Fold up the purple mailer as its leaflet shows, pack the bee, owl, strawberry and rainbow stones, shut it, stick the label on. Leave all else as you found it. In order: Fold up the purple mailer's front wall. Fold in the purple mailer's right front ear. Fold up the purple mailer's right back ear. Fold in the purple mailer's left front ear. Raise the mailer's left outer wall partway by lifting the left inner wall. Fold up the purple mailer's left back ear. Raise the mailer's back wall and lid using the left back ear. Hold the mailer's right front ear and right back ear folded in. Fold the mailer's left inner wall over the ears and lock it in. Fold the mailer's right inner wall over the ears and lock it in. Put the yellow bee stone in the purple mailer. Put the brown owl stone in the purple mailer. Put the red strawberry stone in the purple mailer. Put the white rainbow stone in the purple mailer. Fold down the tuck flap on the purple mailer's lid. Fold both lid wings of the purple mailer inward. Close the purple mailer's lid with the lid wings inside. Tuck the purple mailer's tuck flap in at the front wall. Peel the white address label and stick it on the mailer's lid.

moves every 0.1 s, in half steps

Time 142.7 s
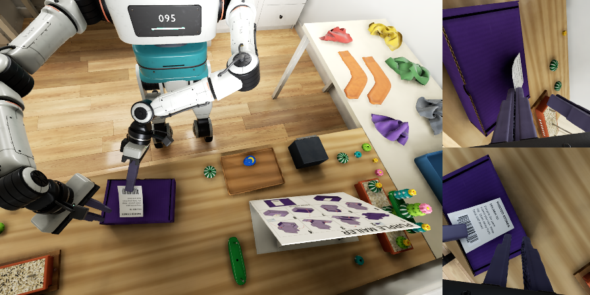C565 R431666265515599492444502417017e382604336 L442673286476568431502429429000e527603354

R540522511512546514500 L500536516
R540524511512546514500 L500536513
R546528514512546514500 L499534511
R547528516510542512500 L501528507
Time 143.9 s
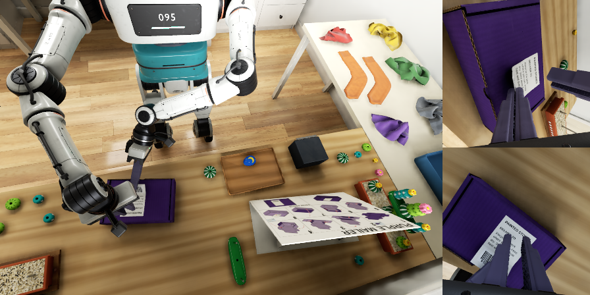C565 R443677270500600500415500447017e401607332 L442681289476568431502429429000e526609354

R500556516e486520502
R501546510e493526504
R501534504e498516501
R500528503e500510500 L500500500500500500514
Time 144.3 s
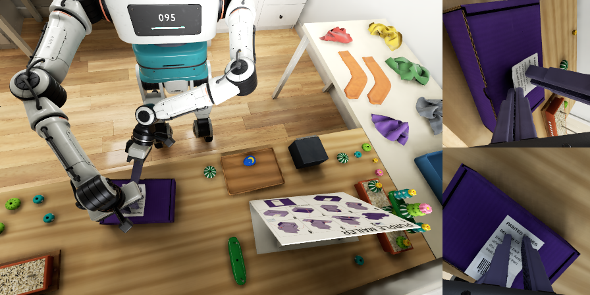C565 R443686272500600500414500448017e399611333 L442681289476568431502429429000e526609354

R500516500e500506500
Re503510500
hold
L500500503
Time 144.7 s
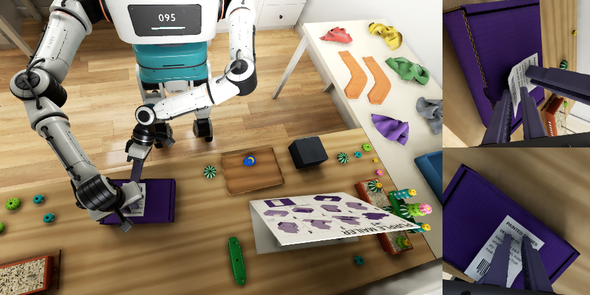C565 R443686272500600500414500448017e399611333 L442681289476568431502429429014e526609354

L500492516
L502484527
L500482534
L499480537500500500507
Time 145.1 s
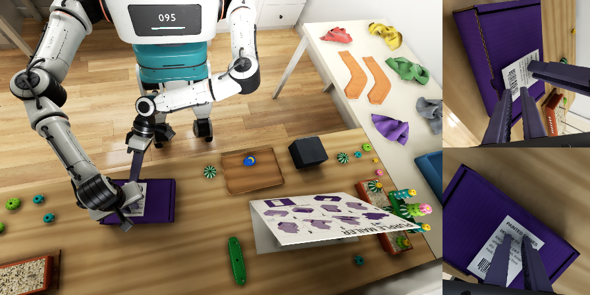C565 R443686272500600499414499448017e399611333 L442678295476568431502429430014e528607354

L499472545
L499464552502500499516
L499462558
L499464555e506470501
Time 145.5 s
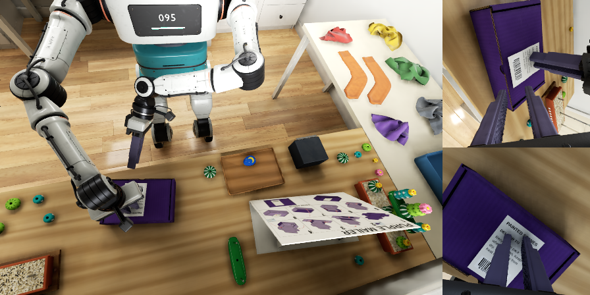C565 R443686272500600499414500448017e399611333 L442670308476568431502429429030e530602354

L498478533500500500500e503478500
L499494508
hold
hold
hold
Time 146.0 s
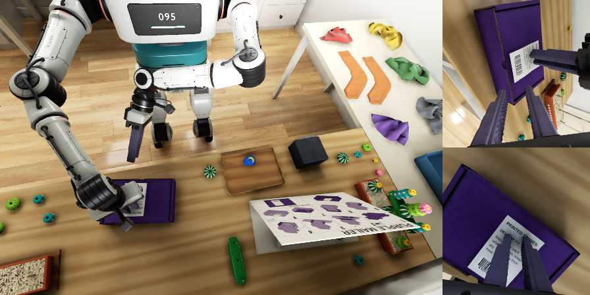C565 R443686272500600499414499448017e399611333 L442668310476568431502429430030e530600354

hold
L500504497
L499504496
hold
L500502497
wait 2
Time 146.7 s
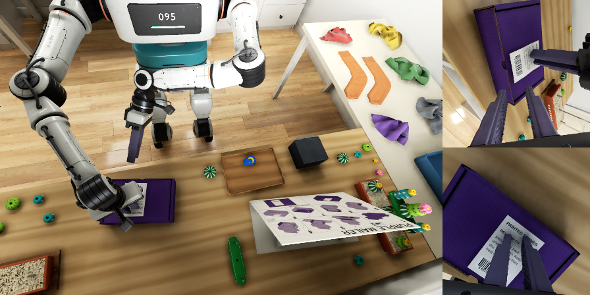C565 R443686272500600499414499448017e399611333 L442668310476568431502429430030e530600354

R501492504
R500472513
R499470540
R498486567
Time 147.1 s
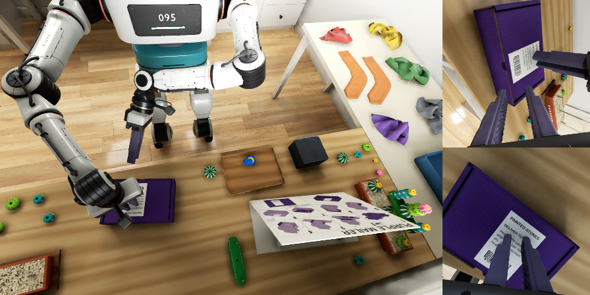C565 R443682276500600500414500448017e394609333 L442668310476568431502429429030e530600354

R498508564
R500522544
R501530523
R498528507
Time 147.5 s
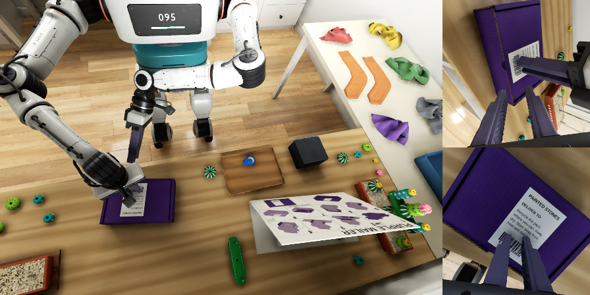C565 R443685286500600500414500448017e386611335 L442668310476568431502429429030e530600354

R500518500
hold
hold
R500484500 L511498501500500500510
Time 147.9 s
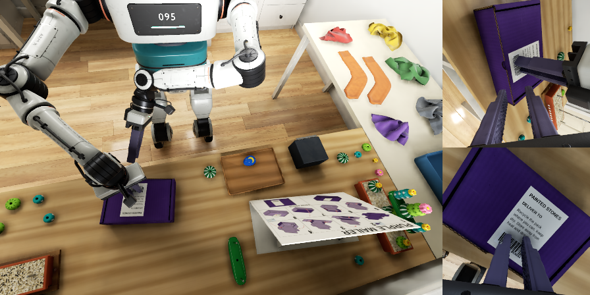C565 R443686286500600499414500448017e386612335 L442668310476568431502429430030e530600354

R496454501500500500509 L524492506500500500520
R483432504500500500500e481466503 L528488508
R465432511500500500527e464462509 L526490509500500500530
R443446516 L528494508
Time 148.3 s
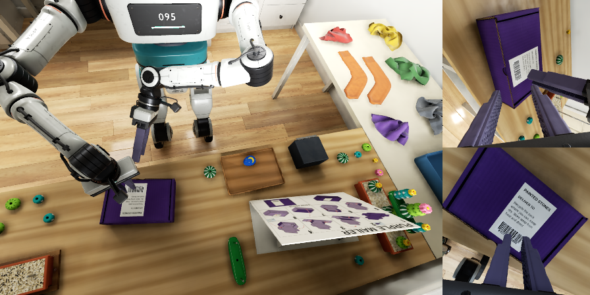C565 R439674287500600499414499448017e381605336 L447666312476568431502429430060e535598355

R429456520502500499540 L528492508500500500510
R423458520502500499523 L528488508
R423462523501500502522 L526492509500500500510
R423462523501500502500 L528492508
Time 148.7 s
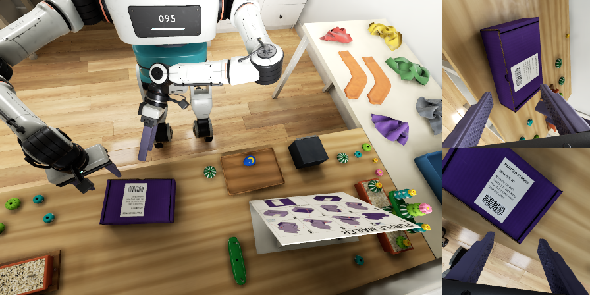C565 R423665291500600499414500448080e367602343 L453664314475568431502429430080e542597356

R427464522 L526492507e521484506
R453478513 L515494506e511486504
hold
L502504499
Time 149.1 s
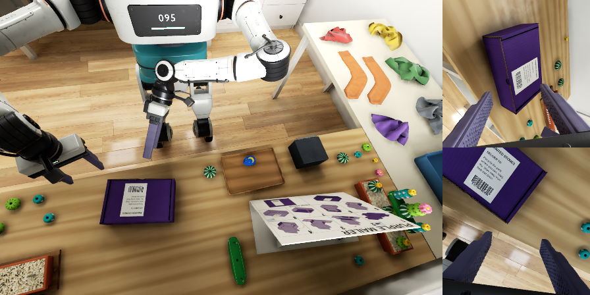C565 R412660294500600500414500448079e360600348 L456663315476568431502429430080e545595357

hold
hold
hold
L500500500
L500498503
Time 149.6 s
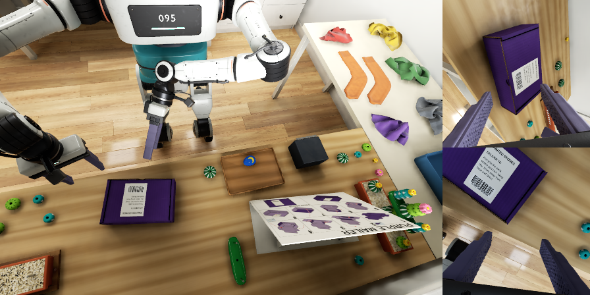C565 R413660294500600500414500448079e360600348 L457663315476568431502429430080e545595357

hold
hold
hold
hold
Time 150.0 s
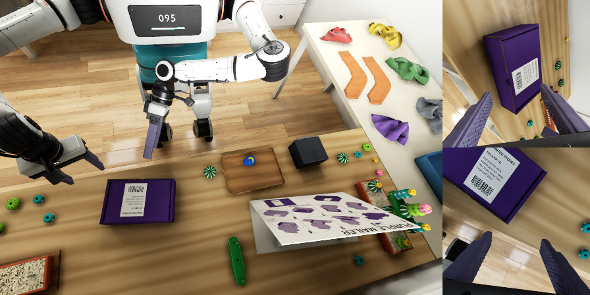C565 R413660294500600500414500448079e360600348 L457663315476568431502429430080e545595357

hold
hold
hold
hold
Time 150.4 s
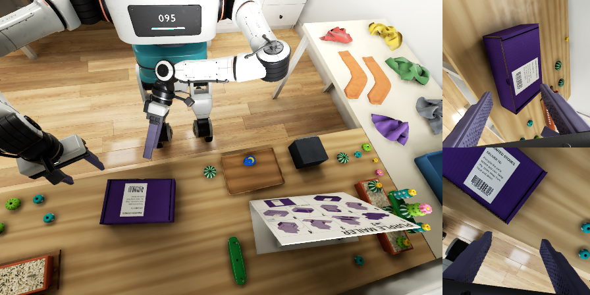C565 R413660294500600500414500448079e360600348 L457663315476568431502429430080e545595357

done
